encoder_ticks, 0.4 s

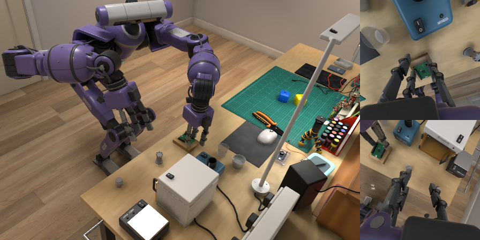R joints 125 115 -66 114 99 -75 15, 619 -373 167, 46 7 -88, 27 -96 7, 56. L joints 144 21 -89 45 -73 92 -139, 714 -162 50, -3 1 -100, -22 -97 0, 40. Torso joints 174. Camera 1178 -887 856, -46 62 -64, 75 65 9
3473,3353,1300,3340,3176,1193,2222,56,3681,2283,1038,2559,1218,3091,472,40,174

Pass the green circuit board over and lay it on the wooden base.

3473,3353,1299,3339,3176,1193,2222,56,3675,2297,1033,2597,1203,3062,494,32,174
